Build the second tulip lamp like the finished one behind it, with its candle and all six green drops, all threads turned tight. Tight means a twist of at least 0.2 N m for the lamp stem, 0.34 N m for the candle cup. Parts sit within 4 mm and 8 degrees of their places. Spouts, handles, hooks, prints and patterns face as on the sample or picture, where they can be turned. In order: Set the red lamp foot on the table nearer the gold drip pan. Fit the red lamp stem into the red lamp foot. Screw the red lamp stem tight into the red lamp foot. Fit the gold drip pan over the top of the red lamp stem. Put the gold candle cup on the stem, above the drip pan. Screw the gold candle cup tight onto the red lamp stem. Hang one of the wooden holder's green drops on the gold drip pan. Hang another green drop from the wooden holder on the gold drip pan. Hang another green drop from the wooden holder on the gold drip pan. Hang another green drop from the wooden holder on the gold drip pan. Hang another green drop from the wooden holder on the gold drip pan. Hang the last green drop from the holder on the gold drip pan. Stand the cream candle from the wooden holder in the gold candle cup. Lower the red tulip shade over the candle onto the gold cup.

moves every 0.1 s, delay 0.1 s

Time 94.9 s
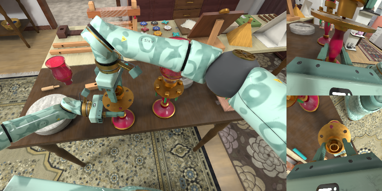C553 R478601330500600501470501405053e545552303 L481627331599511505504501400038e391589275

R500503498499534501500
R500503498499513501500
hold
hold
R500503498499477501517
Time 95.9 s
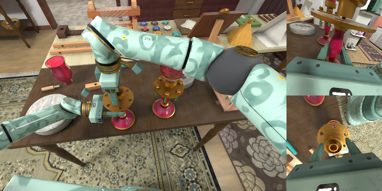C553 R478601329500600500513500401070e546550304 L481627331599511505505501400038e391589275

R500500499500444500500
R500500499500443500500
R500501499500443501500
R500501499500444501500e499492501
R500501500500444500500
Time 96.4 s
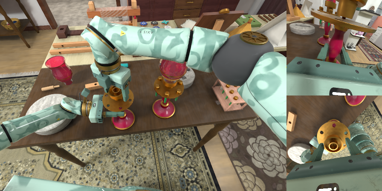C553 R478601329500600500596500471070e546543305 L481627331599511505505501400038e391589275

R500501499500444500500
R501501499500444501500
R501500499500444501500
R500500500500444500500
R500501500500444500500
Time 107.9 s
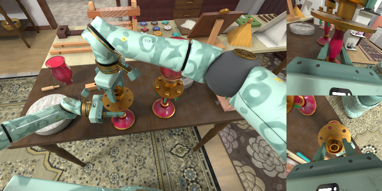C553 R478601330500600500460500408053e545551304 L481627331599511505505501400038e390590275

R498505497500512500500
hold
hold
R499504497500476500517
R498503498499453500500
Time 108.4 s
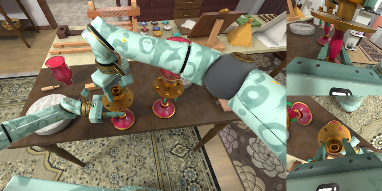C553 R478601330500600500445500416056e545553303 L481627331599511505505501400038e390589275

R499501500500444501500
R500499500500444501500
R500499499500444500500
R499500499500444500500
R499501499500443501500
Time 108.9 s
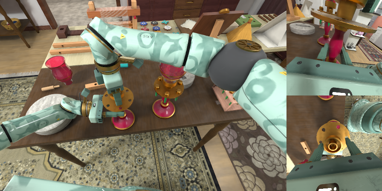C553 R477601329500600500543500410070e545547304 L481627331599511505505501400038e390589275

R500500500500443501500
R501500500500444500500e500491500
R500501499500444500500
R500502499500444501500
R500501499500444501500
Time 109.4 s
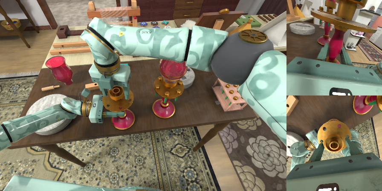C553 R477602329500600500600500502070e545542305 L481627331599511505505501400038e391590275

R500500500500444500500
R500500500500443500500
R500501500500443501500
R500501499500444501500
R501501500500444500500
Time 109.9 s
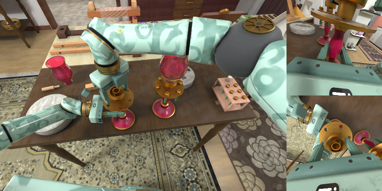C553 R477602329500600500558501582070e545538304 L481627331599511505505501400038e391590275

R501501500500444500500
R500501500500444501500e501495500
R500501499500444501500
R501501500500443500500
R501500500500443500500
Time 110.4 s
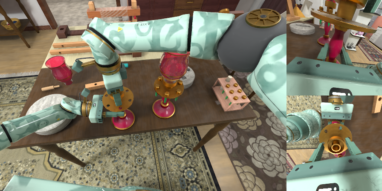C553 R477601329500600500459500591070e544535304 L481627331599511505505501400038e391589275

R500500500500444500500
R500501500500444500500
R500501501500444500500
R500501501500443501500
R500501500500443501500
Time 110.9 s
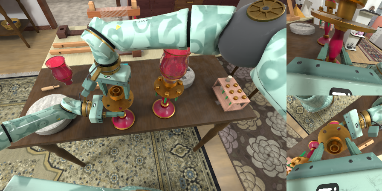C553 R477601329500600500401500511070e543532304 L481627331599511505505501400038e391589275

R500501500500448500500
R500501500500467500500
hold
R501501500500498500500
hold
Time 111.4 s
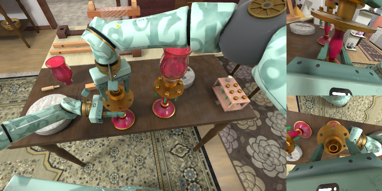C553 R477601329499600500413499452070e543530303 L481627331599511505505501400038e391589275

hold
R500501499500523499478e501502500
R500501499500545499500
R500501499500554500500
R500502498500554500500
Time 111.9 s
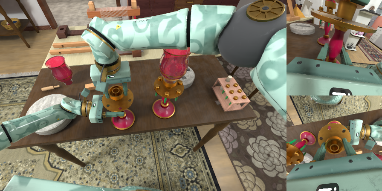C553 R477601329500600500400500491054e543532304 L481627331599511505505501400038e390589275

R500503498500554500500
R500503498500554500492
R500504497500554500500
R500505497499555500500
R501505497499555500500e501508502
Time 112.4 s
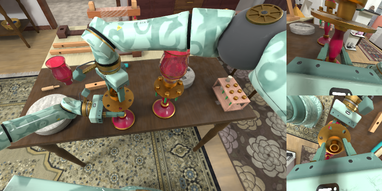C553 R477601329499600500438499579054e544533304 L481627331599511504504501400038e391589275

R501505496499554499500e502508501
R501505496499554499500
R500505496499554499500
R500505495499554499500
R500505495499554500500
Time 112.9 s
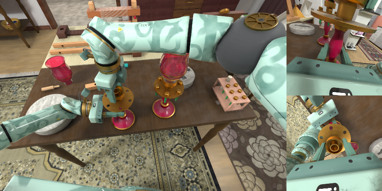C553 R477601330500600501533499594054e545536304 L481627331599511504504501400038e390589275

R500505495498555500500
R500506495498555500500
R499506495498554500500e500511500
R499506495498554500500e500512500
R499506495498554500500e499511500
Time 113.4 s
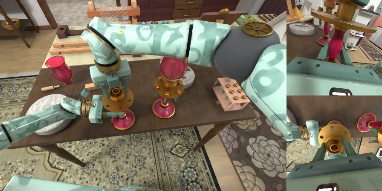C553 R477601330500600502597500523054e545540304 L481627331599511504504502400038e390589275

R499506495498554500500
R498506494498554500500
R498506494498554501500
R498506495498554501500
R498506495498554501500
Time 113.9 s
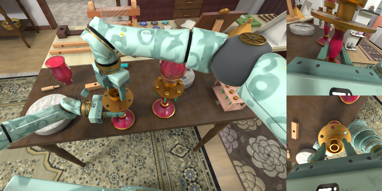C553 R478601330500600501571501430054e545544304 L481627331599511504504501400038e390589275

R498506495498554501500
R498506495499554501500
R498506496499554501500e499515498
R498506496499551501500e498515498
R498506497499539501500e499512498
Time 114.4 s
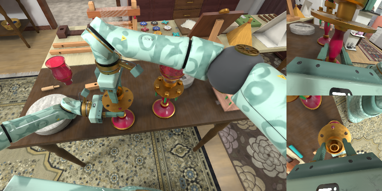C553 R478601330500600501471501404054e545551304 L481627331599511505505501400038e390589275

R498506497499526501500
R498506497499515501500
R498506496499509500500
R498506496499505500500
R498506497499503500500
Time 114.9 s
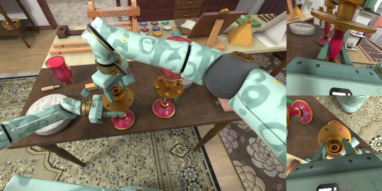C553 R478601330500600500445500417054e545553303 L481627331599511505505501400038e390589275

R498506497
hold
hold
R498505497499476500517
R497504497499453501500
R497503497499443501500
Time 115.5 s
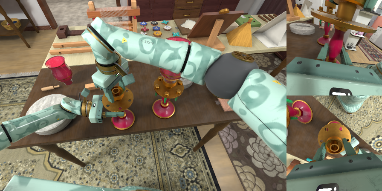C553 R478601330500600500454500411056e545552304 L481627331599511505505501400038e390589275

R500500499500443500500
R500499500500443500500
R499499500500444501500
R499499499500444501500
R500500499500444500500
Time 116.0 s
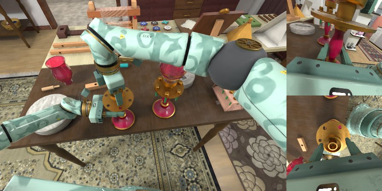C553 R477602329500600500553500415071e545546304 L481627331599511505505501400038e391589275

R500501499500444500500
R500501500500444501500e499492501
R500501500500443501500
R500501499500443500500
R500501499500444500500
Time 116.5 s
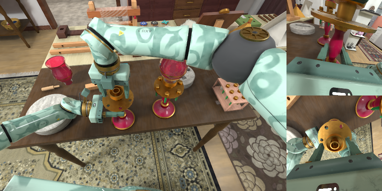C553 R477601329500600499600500503071e545541304 L481627331599511505505501400038e390589275

R500500499500444501500
R501501500500444501500
R501501500500444500500
R500501500500444500500
R500501500500443501500
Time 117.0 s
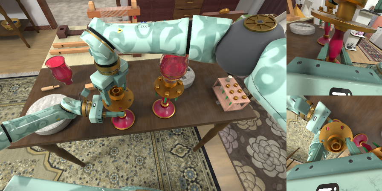C553 R477601328500600500548500588071e544536304 L481627331599511505505501400038e390589275

R501501500500443501500e501495500
R501501500500444500500
R500501500500444500500
R500501500500444500500
R500500500500444501500
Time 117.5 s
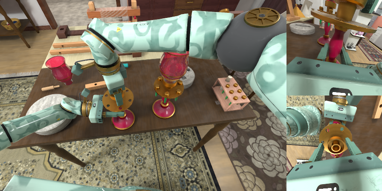C553 R477602329500600500448500586071e544534304 L481627331599511505505501400038e391590275

R500501500500443501500
R501501500500443500500
R500501500500444500500
R500500500500444500500
R500501501500448500500
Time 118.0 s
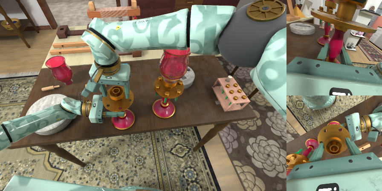C553 R477602329500600500400500499071e543531304 L481627331599511505505501400038e391590275

R500501500500467500500
R500501500500487500500
hold
hold
R500501499500521500478e501502501
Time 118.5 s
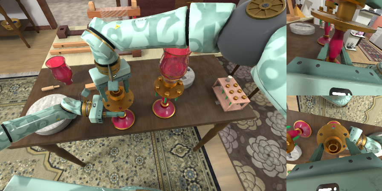C553 R477602329500600500413500450071e543530303 L481627331599511505505501400038e391590275

R500501499500542500500
R499502497500550500500
R499503497500550500500
R499503497499551500493
R500504497499551500500
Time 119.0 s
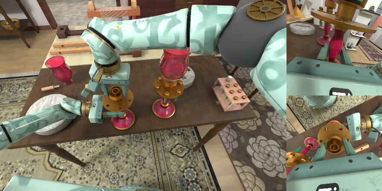C553 R477601329500600500401500514054e543532304 L481627331599511505505501400038e390589275

R500505497499551500500
R499505496499551500500e501507501
R499505496499551500500e501508501
R500505496499550500500
R500505496499550500500
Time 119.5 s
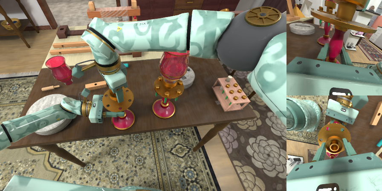C553 R477602330500600501452499588053e544534304 L481627331599511504504501400038e391589275

R499505495499551500500
R499506495498552500500
R499506496498553500500
R499506496499554500500
R499505496499554500500
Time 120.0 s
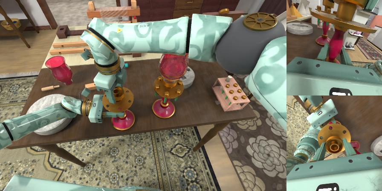C553 R477602329500600501537499593054e544536304 L481627330599511501500501400038e391589276

R498505496499544501500
R498505496499530501500e502508501
R498505496499521501500
R498505496498516501500
R498505495498512501500
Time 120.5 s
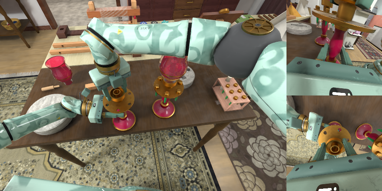C553 R477601330501600502583498556054e544538304 L481627329599511500500501400038e391589276

R497505495498509501500
hold
hold
R498505494
hold
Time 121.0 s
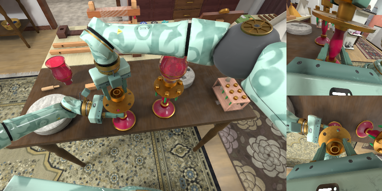C553 R477601330501600501586498550053e544539304 L481627329599511500500501400038e391589276

hold
R498505494498506501500 L499501507500494500528
R498505494498507501500
R498505498499506501500
R499505499499505501500 L498502500
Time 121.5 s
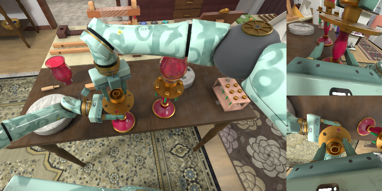C553 R477602329500600500589500545053e545539304 L481627331599511503503501400066e390589276

R499505499499504501500 L486500500
R500504499499503501525 L472498500
R499502499 L458496498
R499499499500502501500 L451494497
R500497499500501500500 L457494498
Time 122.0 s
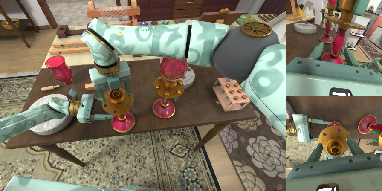C553 R477601328500600500591500540078e545539304 L465624330599512505505501400066e383583271

R501496500 L470497498
R500486500 L484499499
R501473499500500500496
R509463494501500501500 L499501500
R518461489502500502491
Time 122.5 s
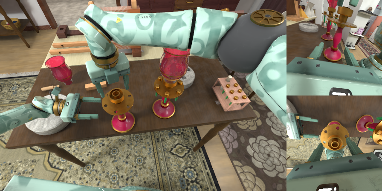C553 R477593328500600500591500540074e545535304 L456623330599511505505501400066e380580269

R532472481503500502500
R542486475504499502491
R547493472504499502500e558496498 L500501499
R547495471504499503491
R547496472504499503500
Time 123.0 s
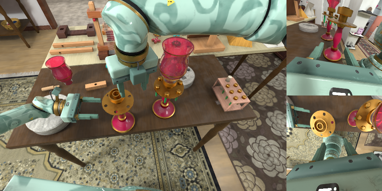C553 R499582316494599508591502541047e574528304 L456624330599511505505501400066e381581269

R548498473503499502492
R550499476503499502500
R552501480502498502494
R554506486501497502500
R555510492501497501497
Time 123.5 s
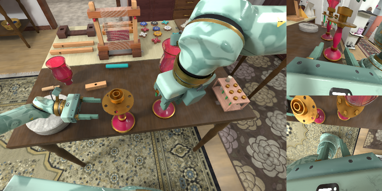C553 R525581305489598514589504544033e604529293 L456624330599511505505501400066e381581269

R554515500500496501500
R552518507499496501500
R550522513497496500500
R547524518497495500500
R544525522498495500500
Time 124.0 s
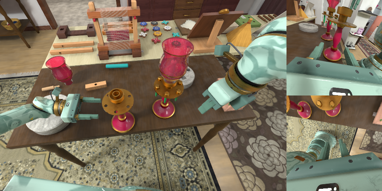C553 R550589308486598511586506550030e623534276 L456624330599511505505501400066e380581269

R543525524498495500500
R543524526498495500500 L500501500
R543524527499494499500
R542523528501494499500
R542523528501494499500
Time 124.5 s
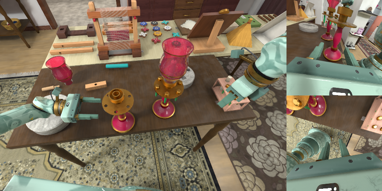C553 R573602322485599506580508559030e630540266 L456624330599511505505501400066e381581269

R542522530502494499500
R542521532504494499500
R541521532505494499500
R540521533505493499500
R538523532505493499500
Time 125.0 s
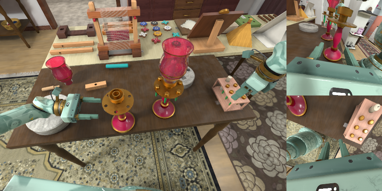C553 R595613338485598509573505568030e630544266 L456624330599511505505501400066e381581269

R534526529505494498500
R523527520
R510524511502499499500
R502516505
R500507502
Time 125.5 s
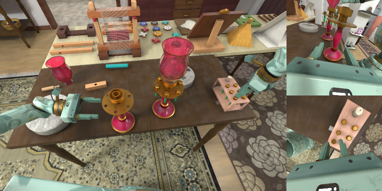C553 R608626349485598513568500573030e624551273 L456624330599511505505501400066e381581269

hold
R499502500
hold
hold
hold
R499506498500499500500
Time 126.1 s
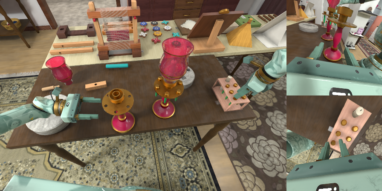C553 R608626349486598514568500573030e624551273 L456624330599511505505501400066e381581269

R497511497
R497514497
R499512499
R500508499
hold
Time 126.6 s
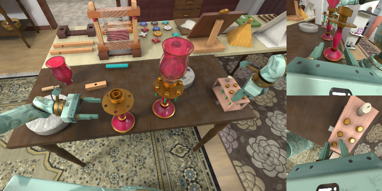C553 R607632348485598513568500574030e624554273 L456624330599511505505501400066e381581269

R500501500
R501501500500500500470
hold
hold
hold
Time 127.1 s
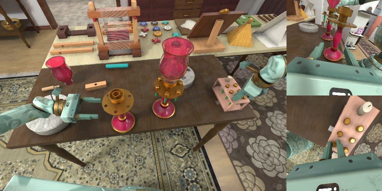C553 R607632348485598513568500574016e624554273 L456624330599511505505501400066e381581269

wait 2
R500487500
R500472500
R499458500
R496451498500499500500
R488451493500496500500
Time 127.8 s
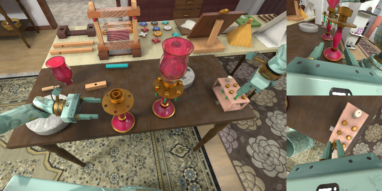C553 R607615348486598514567499574016e626546271 L456624330599511505505501400066e381581269

R477457486500492500500
R467465480500488499500
R460471477500485499500
R457475475500484499500e501482498
R456476475500485499500e500482499
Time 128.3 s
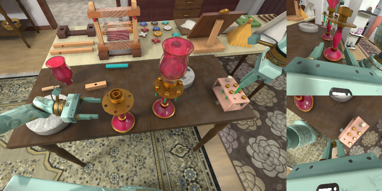C553 R592598340485598512552497585016e629539267 L456624330599511505505501400066e381581269

R456477475499485499500e497487504
R455477475499485499500e495489507
R454478475500485499500e493486509
R453479476500486499500
R453482476499487499500
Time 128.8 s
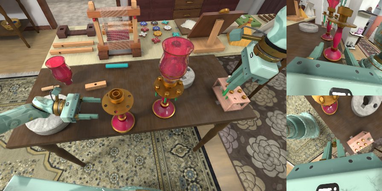C553 R566584325486599508525496597016e626530270 L456624330599511505505501400066e380581269

R452483477499487500500
R451484477499487500500
R451485478499488499500
R450487479499489499500
R448489482499489500500
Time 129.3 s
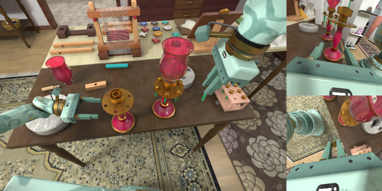C553 R543576315486599504505497600016e618525280 L456624330599511505505501400066e380581269

R447492486499488500500
R446494491499487500500
R445497496499487501500
R444499500498487502500
R445502505498487502500
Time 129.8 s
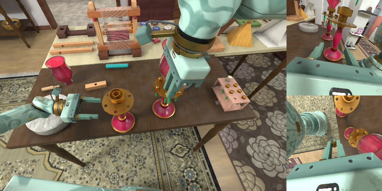C553 R515572309487599499482499598016e596520295 L456624330599511505505501400066e381581269

R446504509499486502500
R446506513500486502500
R447508515500487502500
R447509516499487503500
R449511517499487503500
